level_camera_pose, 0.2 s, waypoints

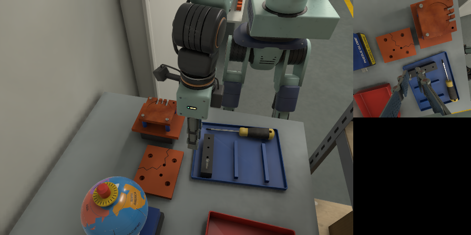R 29 458 339, 0 100 0, 25 0 97, 22. Base. Camera 589, -2 75 66, 100 3 0
R507615335500600500525500597022 B500500500

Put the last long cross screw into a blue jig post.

R514619330499600499524501597022
